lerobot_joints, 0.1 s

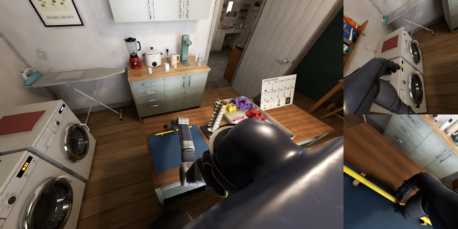R joints 15 21 23 65 1 -49 -16, 520 -439 881, 0 0 -100, 91 -41 0, 9, tips 15 35 125, 23 59 125, 7 58 125, -10 40 67, -22 39 60. L joints 66 91 -49 93 77 -97 22, 494 348 1363, 0 0 -100, -100 0 0, 96, tips 15 12 123, 21 -106 124, 4 -106 125, -13 -107 122, -28 -104 102. Torso joints 760. Base. Head -40 45. Camera 94 -52 1626, 54 -46 -70, -64 -76 0
{"right_j1.pos": 15.1, "right_j2.pos": 21.2, "right_j3.pos": 23.4, "right_j4.pos": 65.4, "right_j5.pos": 1.3, "right_j6.pos": -49.2, "right_j7.pos": -15.8, "right_grip.pos": 9, "right_thumb_x.pos": 15.1, "right_thumb_y.pos": 34.6, "right_thumb_z.pos": 124.5, "right_index_x.pos": 23.4, "right_index_y.pos": 58.5, "right_index_z.pos": 125.3, "right_middle_x.pos": 6.9, "right_middle_y.pos": 58.1, "right_middle_z.pos": 125.5, "right_ring_x.pos": -10.0, "right_ring_y.pos": 40.2, "right_ring_z.pos": 66.5, "right_little_x.pos": -21.6, "right_little_y.pos": 39.2, "right_little_z.pos": 60.0, "left_j1.pos": 65.7, "left_j2.pos": 91.2, "left_j3.pos": -48.8, "left_j4.pos": 92.5, "left_j5.pos": 76.9, "left_j6.pos": -97.3, "left_j7.pos": 21.5, "left_grip.pos": 100, "left_thumb_x.pos": 15.1, "left_thumb_y.pos": 12.0, "left_thumb_z.pos": 123.1, "left_index_x.pos": 21.1, "left_index_y.pos": -105.7, "left_index_z.pos": 124.2, "left_middle_x.pos": 4.0, "left_middle_y.pos": -106.2, "left_middle_z.pos": 125.3, "left_ring_x.pos": -12.5, "left_ring_y.pos": -106.9, "left_ring_z.pos": 121.5, "left_little_x.pos": -28.1, "left_little_y.pos": -104.4, "left_little_z.pos": 102.2, "t1.pos": 760.3, "forward.pos": 0.0, "left.pos": 0.0, "turn_left.pos": 0.0, "pan.pos": -40.1, "tilt.pos": 44.6}

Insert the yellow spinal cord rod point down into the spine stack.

{"right_j1.pos": 15.1, "right_j2.pos": 21.1, "right_j3.pos": 23.4, "right_j4.pos": 65.4, "right_j5.pos": 1.3, "right_j6.pos": -49.2, "right_j7.pos": -15.8, "right_grip.pos": 0, "right_thumb_x.pos": 15.2, "right_thumb_y.pos": 33.6, "right_thumb_z.pos": 124.5, "right_index_x.pos": 23.4, "right_index_y.pos": 53.5, "right_index_z.pos": 125.3, "right_middle_x.pos": 5.8, "right_middle_y.pos": 59.0, "right_middle_z.pos": 125.1, "right_ring_x.pos": -9.9, "right_ring_y.pos": 40.3, "right_ring_z.pos": 66.1, "right_little_x.pos": -21.4, "right_little_y.pos": 39.2, "right_little_z.pos": 60.0, "left_j1.pos": 65.7, "left_j2.pos": 91.2, "left_j3.pos": -48.8, "left_j4.pos": 92.5, "left_j5.pos": 76.9, "left_j6.pos": -97.3, "left_j7.pos": 21.5, "left_grip.pos": 100, "left_thumb_x.pos": 15.1, "left_thumb_y.pos": 12.0, "left_thumb_z.pos": 123.1, "left_index_x.pos": 21.1, "left_index_y.pos": -105.7, "left_index_z.pos": 124.2, "left_middle_x.pos": 4.0, "left_middle_y.pos": -106.2, "left_middle_z.pos": 125.3, "left_ring_x.pos": -12.5, "left_ring_y.pos": -106.9, "left_ring_z.pos": 121.5, "left_little_x.pos": -28.1, "left_little_y.pos": -104.4, "left_little_z.pos": 102.2, "t1.pos": 760.2, "forward.pos": 0.0, "left.pos": 0.0, "turn_left.pos": 0.0, "pan.pos": -40.0, "tilt.pos": 44.6}
